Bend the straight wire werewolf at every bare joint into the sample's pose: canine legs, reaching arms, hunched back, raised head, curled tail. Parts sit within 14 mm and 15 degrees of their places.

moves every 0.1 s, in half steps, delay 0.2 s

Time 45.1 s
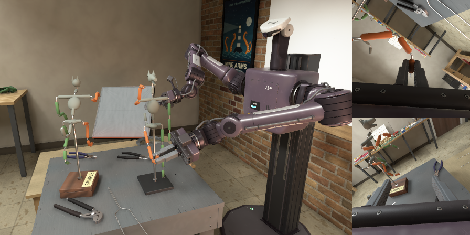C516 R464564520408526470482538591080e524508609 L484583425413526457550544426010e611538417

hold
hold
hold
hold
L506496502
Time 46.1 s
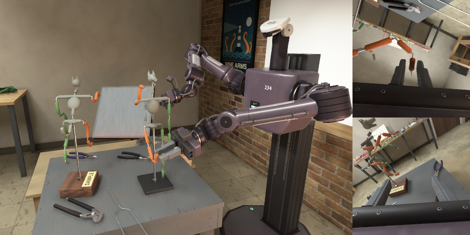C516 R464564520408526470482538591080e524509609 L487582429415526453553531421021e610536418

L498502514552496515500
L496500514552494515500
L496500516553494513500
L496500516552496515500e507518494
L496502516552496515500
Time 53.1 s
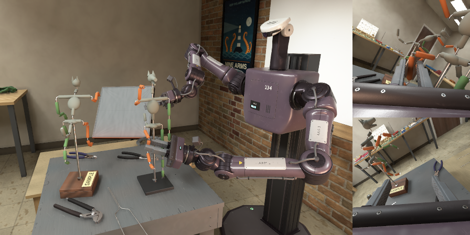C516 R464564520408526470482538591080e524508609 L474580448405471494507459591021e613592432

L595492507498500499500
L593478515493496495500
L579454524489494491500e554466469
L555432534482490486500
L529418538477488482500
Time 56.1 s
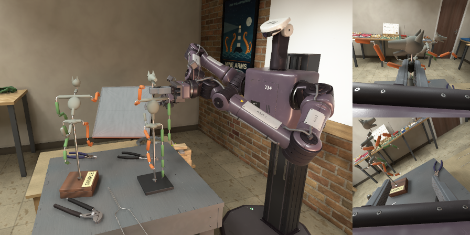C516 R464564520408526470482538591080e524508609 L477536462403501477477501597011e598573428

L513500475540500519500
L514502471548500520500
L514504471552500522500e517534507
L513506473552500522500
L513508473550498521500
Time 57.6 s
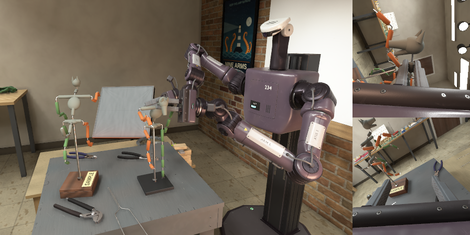C516 R464564520408526470482538591080e524508609 L485544444408483465505405531011e609598440

hold
hold
hold
L516500504494498498500
L536506508487496495500
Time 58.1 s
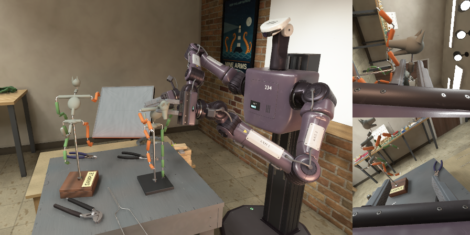C516 R464564520408526470482538591080e524508609 L485544443408483464508403524021e609600442

L543508507473494491500e531492472
L530508500459492485500e526480463
L516506492451490482517e517474466
L510504487449488481500e513472469
L508504486448488480500
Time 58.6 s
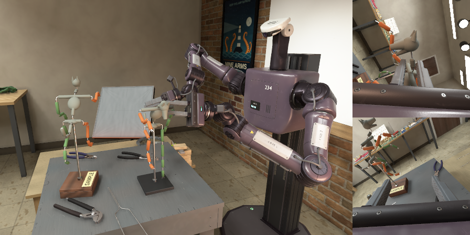C516 R464564520408526470482538591080e524509609 L492546444409483463497412548021e615598436

L507504488448488480500
L507504488449490481500
L507502488449490481500
L509504489449488481500e511470474
L507502488449488481500
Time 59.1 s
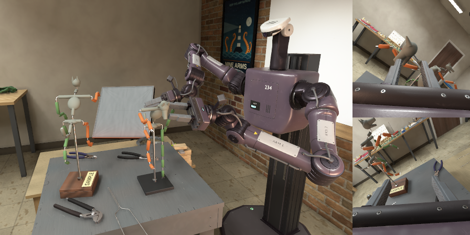C516 R464564520408526470482538591080e524508609 L494548440409481462477448582038e618590429

L504502486448488478500
L500502485448488478500
L489500480459492485500
L472494479475496492500
L471492486489498495500
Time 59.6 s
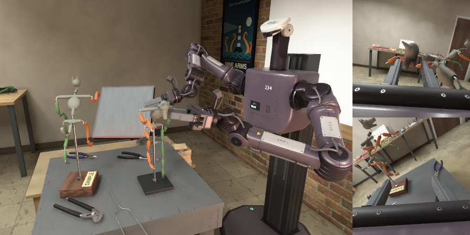C516 R464564520408526470482538591080e524509609 L494549436410480462461498592038e621583423

hold
hold
L504498502
hold
L502498501500500500462
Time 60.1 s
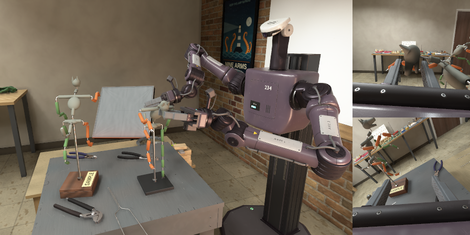C516 R464564520408526470482538591080e524509609 L489548433410480462460507592038e619581423

hold
hold
hold
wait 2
L503500499
hold
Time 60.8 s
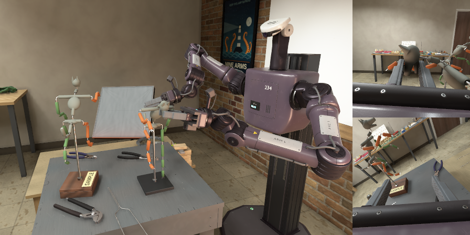C516 R464564520408526470482538591080e524509609 L489548434410480462460506592027e618581423

L503498497491500496500
L505496493478500491500e510480487
L507494494467500486500e514472482
L507492494459498483500e516470483
L505490493458498482500e516470483
L504488495458500482500
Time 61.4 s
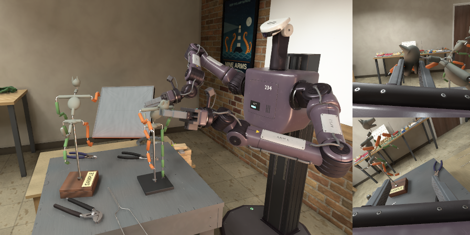C516 R464564520408526470482538591080e524509609 L489547433408480465461521590026e621578420

L504488495456500481500
L504488495456500481500
L503488497458500482500
L503486499456498481500
L503486499456498481500
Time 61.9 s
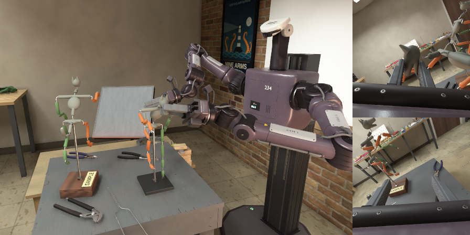C516 R464564520408526470482538591080e524509609 L490544432405483473468560574026e625570416

L503488499456500481500
L502488501456500481500e503468493
L501488503456498481500e499466493
L501488503458498482500
L501490503461500484500
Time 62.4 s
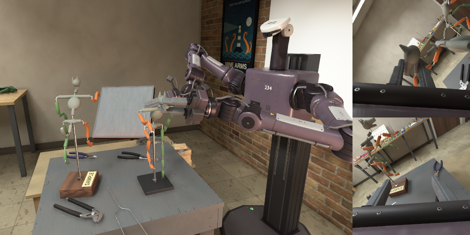C516 R464564520408526470482538591080e524508609 L490541433403490478482588544026e627562414

L502492501470500488512
hold
L503498497494500500500
hold
L504498502
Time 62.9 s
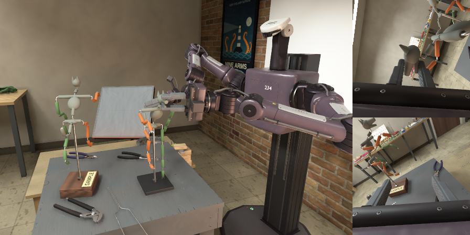C516 R464564520408526470482538591080e524509609 L489539434402496480493598518026e626558413

hold
L520498509
L555500514
L578508522491498496500
L581524534476500490500
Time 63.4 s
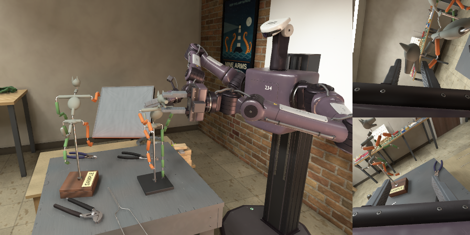C516 R464564520408526470482538591080e524509609 L491540434402496480493598516038e628557413

L560540543463500485500
L531548545455500479500
L507552544449500477483
L497554542448500478500e472500499
L496554542448500478500
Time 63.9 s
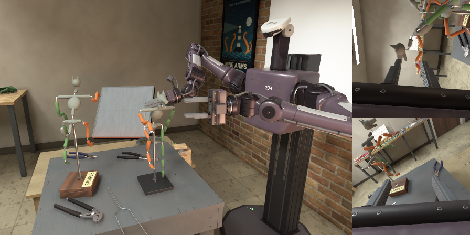C516 R464564520408526470482538591080e524509609 L508548443402502480504599491038e641556412

L496552542447500476500
L496554542447500476500
L496554542448500478500
L494556541448500478500
L494556541448500478500
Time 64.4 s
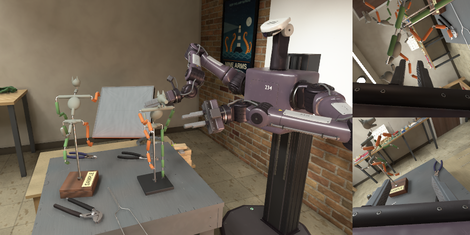C516 R464564520408526470482538591080e524508609 L506563454404513476524579444021e631557412

L496556542448500478500e428464516
L494558541448500478500
L490560539449500477500
L485564535447500476500
L472556521456500481500
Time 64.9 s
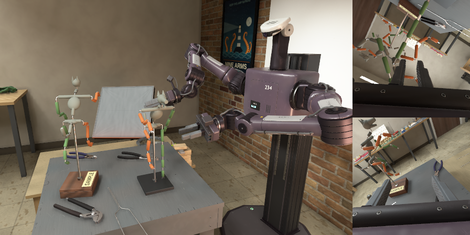C516 R464564520408526470482538591080e524508609 L504579465407519468537537415021e612550416

L454540500474500489500
L459526489488500493500
L482510492
hold
hold
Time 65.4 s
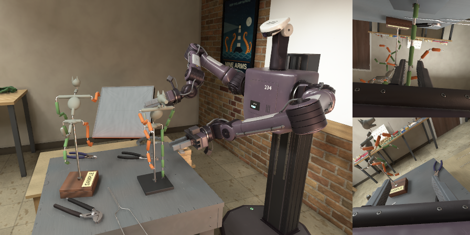C516 R464564520408526470482538591080e524508609 L494592469410520461540501408021e596548424

hold
L480504490
L460510481
L460510481
L471506486500500500479
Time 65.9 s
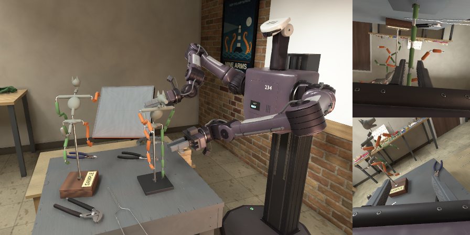C516 R464564520408526470482538591080e524508609 L492592468410521461540501408021e596549425

L488502493
hold
L502498501
hold
hold
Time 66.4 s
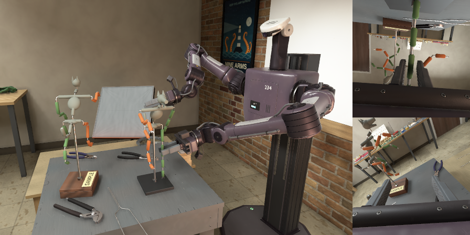C516 R464564520408526470482538591080e524508609 L485594465410521461540501408014e594551426

L503498497498500499500
L507496488487500495500
L513496475472500488500
L516492468463500485500
L517490466461500484500
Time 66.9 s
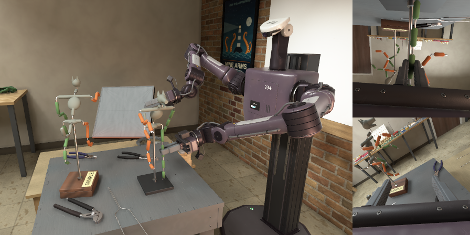C516 R464564520408526470482538591080e524508609 L486594463411521460539492408010e594550426

L517486466461498484500
L517484466460498486500
L515482469462498486500
L513482475470500488500
L507490488498500499500
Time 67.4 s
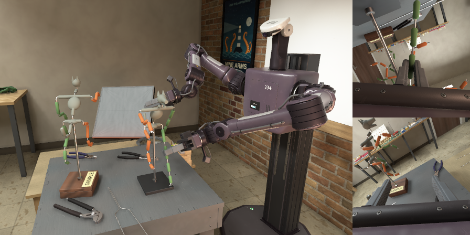C516 R464564520408526470482538591080e524508609 L490592455414519452535453419010e596544424

L502498501527498513500
L497502507544498520500
L496502509549498523500
L496500509551498523500
L495498511551498523500
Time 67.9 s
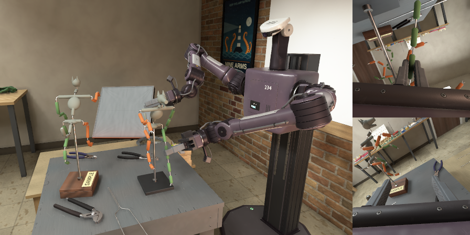C516 R464564520408526470482538591080e524508609 L490591454413520455537465414010e599543423

L495496511551500523500
L495494511553500524500
L495494513553498524500
L495492513551498523500
L495490511551500523500
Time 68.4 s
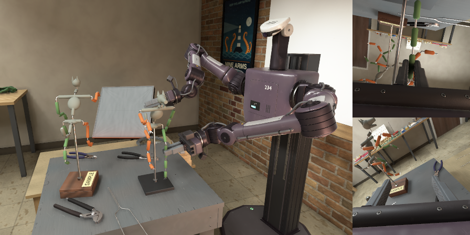C516 R464564520408526470482538591080e524508609 L489592458409521464539514409010e602548421

L495488511551500523500
L495488511551500523500
L494486508551500523500
L494484508550500525500
L495484507550498525500
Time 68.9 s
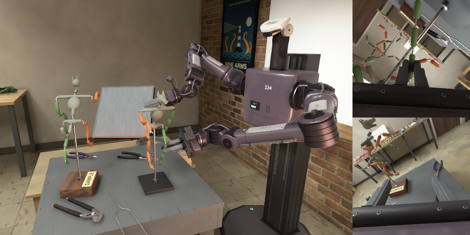C516 R464564520408526470482538591080e524508609 L487590461405518473532559426010e604555420

L496484505547498522500
L497484503542498520510
L497488501527498513500
hold
L501494498503500503500
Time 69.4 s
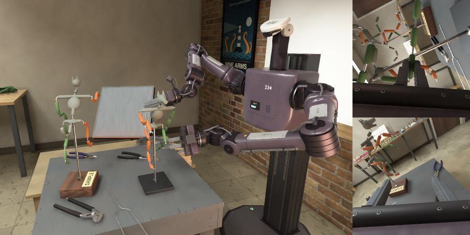C516 R464564520408526470482538591080e524508609 L486588463403511478520588456010e606562420

L501502507
L493514527
L483526547498500499500
L480528552
L483524545
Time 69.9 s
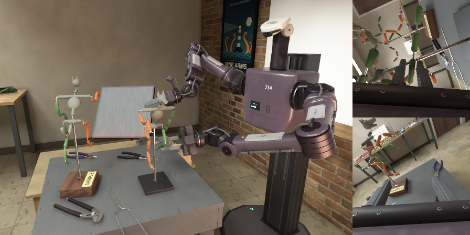C516 R464564520408526470482538591080e524508609 L484589467403510478518589458020e604564422

L492512525
L501502507
hold
hold
L502498501
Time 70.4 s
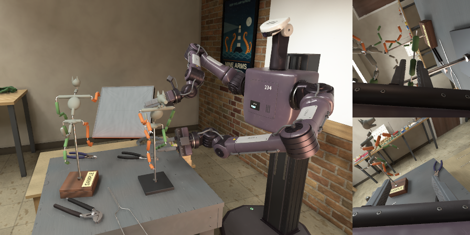C516 R464564520408526470482538591080e524508609 L481593474403510478519588457020e596567428

hold
L502500501498502499500
L504500500496504500500
L507500499496504500479
hold
hold
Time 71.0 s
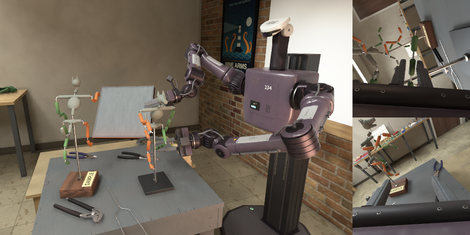C516 R464564520408526470482538591080e524508609 L481594474403510480518587455020e596567428

hold
hold
hold
L503500499493500497500
L503502497476500490500
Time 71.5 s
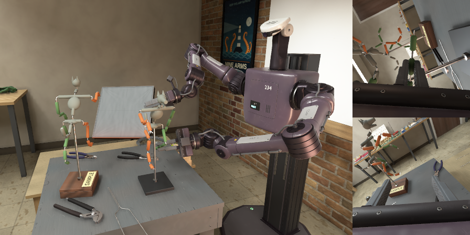C516 R464564520408526470482538591080e524508609 L482594474403510480518587455010e597567427

L504504495465500485500
L504504495459500483500
L505504493455500483500
L505504493453500483500
L506504492455500483500
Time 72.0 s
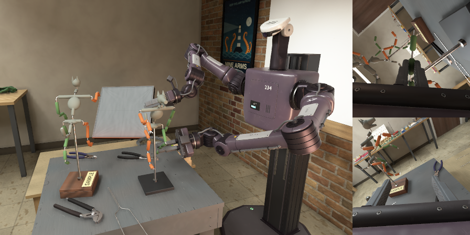C516 R464564520408526470482538591080e524508609 L482595473404515477527570433010e596563427

L506502492456500481500e490474502
L506502492458500482500
L505500493460500486500
L504498495470500489511
L503498499484500496500
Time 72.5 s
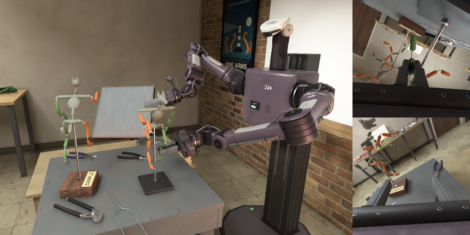C516 R464564520408526470482538591080e524508609 L483597471407520469536532412010e593556427

hold
hold
hold
hold
hold
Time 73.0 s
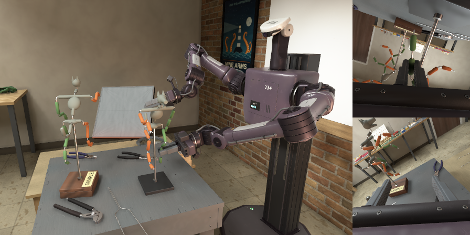C516 R464564520408526470482538591080e524508609 L483597470408520467537522410015e592554428

L501498498500500500500
L501510503
L500534506502500501500
L497546512
L497544512502500501500
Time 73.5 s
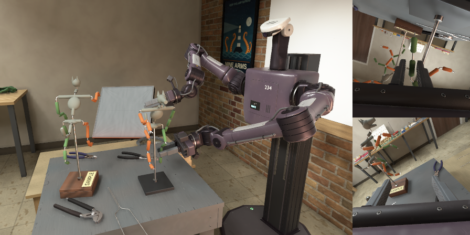C516 R464564520408526470482538591080e524508609 L483599471408520467537522410021e592554428

L501530509502500501500
L503512503502500501500
hold
hold
hold
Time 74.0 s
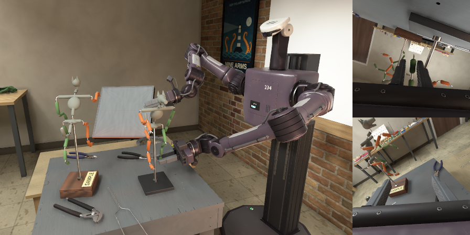C516 R464564520408526470482538591080e524508609 L482607473407520468536524410021e587556432

L503502497
L504502495498500499479
L504500495
hold
hold
hold
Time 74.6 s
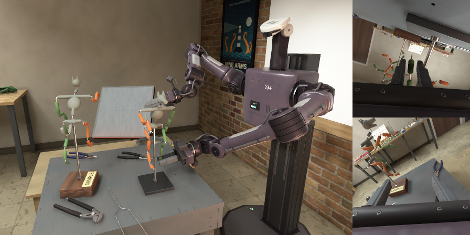C516 R464564520408526470482538591080e524508609 L482608472408520468537523410021e588556432

hold
L503500499496500498500
L503500497483500493500
L505500493470500488500
L505498493459500483500
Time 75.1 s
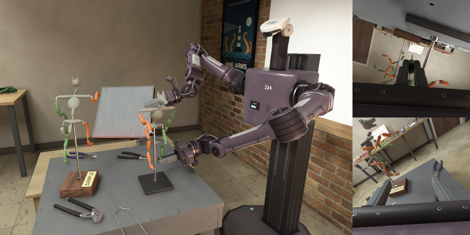C516 R464564520408526470482538591080e524508609 L482608472408520467537520409010e587556432

L505498493456500481500
L505496493455500483500
L505494493455502483500
L505494493453502483500
L505494493453500483500
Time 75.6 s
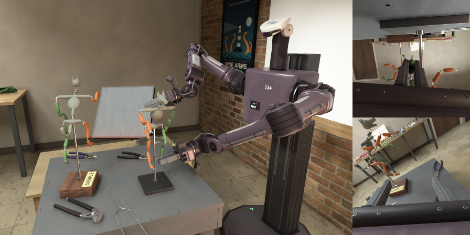C516 R464564520408526470482538591080e524508609 L483608470411520459537480409010e585552434

L505492493455500483500
L505492493456500481500
L504490495456500481500
L504490495455500483500
L503490497457500484500
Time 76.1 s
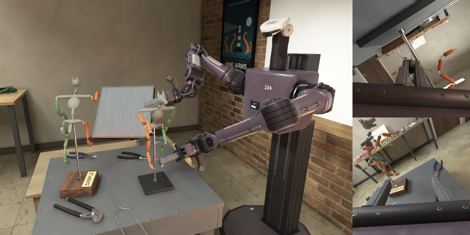C516 R464564520408526470482538591080e524508609 L484607468414517452530439427010e582549437

L503490497462500486511
L503492499478500491500
hold
hold
hold
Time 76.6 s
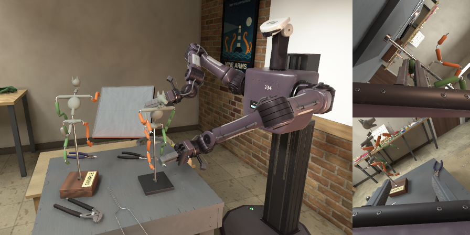C516 R464564520408526470482538591080e524508609 L485606467416512447521417448015e580548440

hold
L507498503
L530492517502500501500
L553484529509500504500
L553470524525500513500
L538460514542500518500
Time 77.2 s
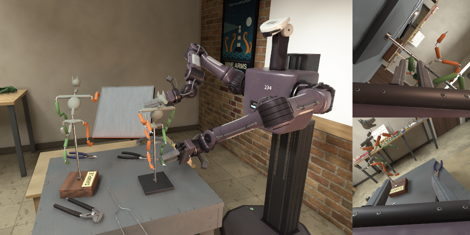C516 R464564520408526470482538591080e524508609 L487605469416512447521417448021e581548439

L523454503550500521500
L513456499552500522500
L509456499552500522500
L508458497550500521500
L510458498550500521500
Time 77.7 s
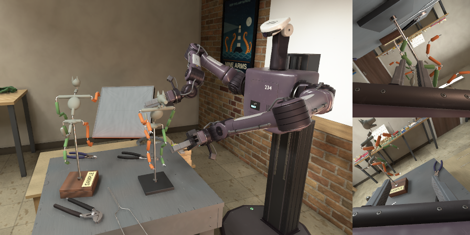C516 R464564520408526470482538591080e524508609 L496595472413518453532447422021e589548430

L509458499550500521500
L509458499550500521500e540532478
L509458499550500521500
L508458501550500521500
L507456503550500521500
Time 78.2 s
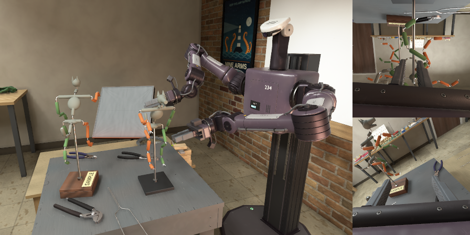C516 R464564520408526470482538591080e524508609 L498583472410521463538496407021e601553422

L508456501550500521500
L508456501549500523500
L507456503549500523500
L507458503548500520500
L506476502530500512500
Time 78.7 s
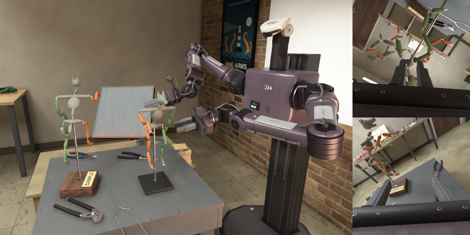C516 R464564520408526470482538591080e524509609 L500572472406518472533547418021e610564419

L502492501
hold
hold
L480502496
L459506489
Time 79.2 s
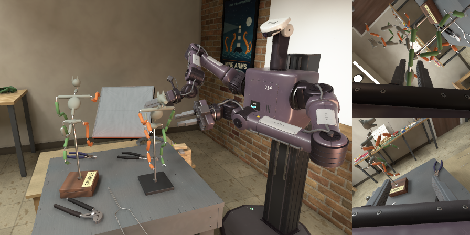C516 R464564520408526470482538591080e524509609 L500566472404515476528568432021e613569419

L456508490
L468506493498500499479
L486500496
hold
hold
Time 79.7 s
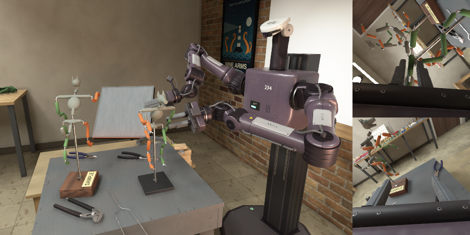C516 R464564520408526470482538591080e524509609 L491568470404515476528567431021e609571422

hold
hold
L503500499498500499500
L505508489483500493500
L509516478467500486500
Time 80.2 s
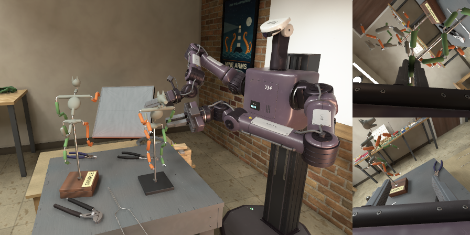C516 R464564520408526470482538591080e524508609 L491568470404515476528567431010e608571422

L512518470458500482500
L514518467454500481500
L515514465454500481500
L515512465454500481500
L513506469452500480500
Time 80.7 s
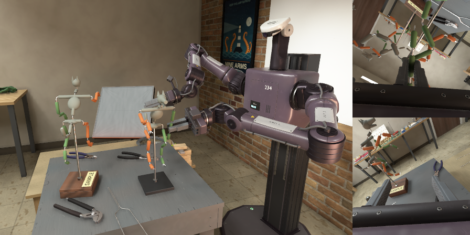C516 R464564520408526470482538591080e524509609 L493571465406519471534540415010e611566419

L511504474452500480500
L508500480454500481500
L507498483452500480500
L506496485451500482500
L506496485451500482500
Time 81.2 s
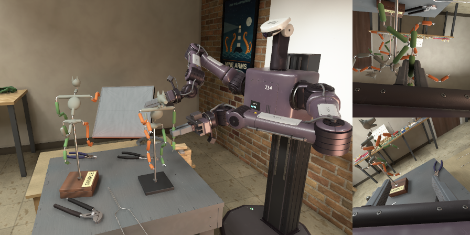C516 R464564520408526470482538591080e524509609 L496573457410521462537494407010e612559417

L506494485451500482500
L506492485452500480500
L505492487454500481500
L505490487451500482500
L505490489451500482500
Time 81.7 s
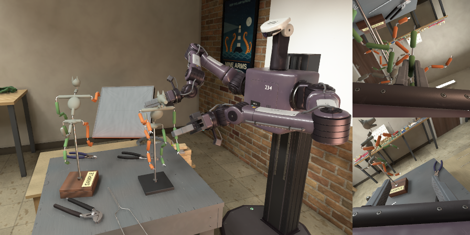C516 R464564520408526470482538591080e524509609 L498572453413518454532448421010e610551417

L504488491453500483500
L504488491453500483500
L504486491451500482500
L503486493452500480500
L502486494454500481500
